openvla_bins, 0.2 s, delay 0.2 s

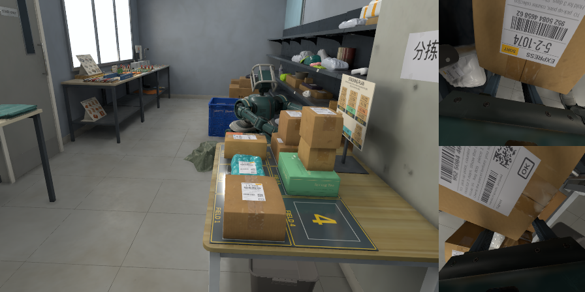R 561 172 2170, -7 95 30, 61 28 -74, 77. L 647 114 2350, 15 92 37, -99 11 12, 44. Base. Camera 1307, 3 -94 -34

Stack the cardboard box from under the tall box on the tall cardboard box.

125 124 128 128 130 128 164 127 125 127 128 130 129 102 128 128 128
